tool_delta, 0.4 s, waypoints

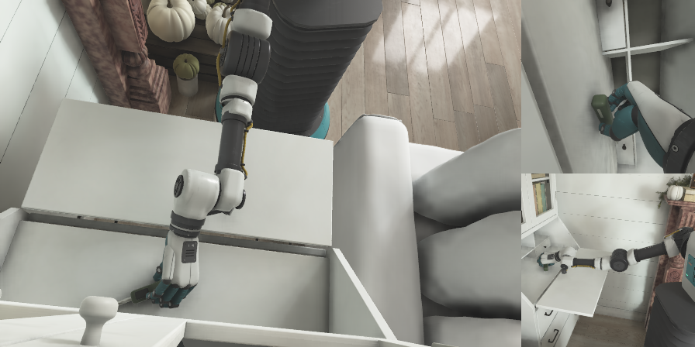R -90 743 30, -56 71 -42, 39 -23 -89, 30, tips 12 21 124, 21 65 126, 4 67 126, -12 59 122, -28 62 110. Camera 1535, 14 92 36, 99 -15 0

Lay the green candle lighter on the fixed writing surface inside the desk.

R500500500500500500524t504488500i500513499m500511500r500519500l500516500
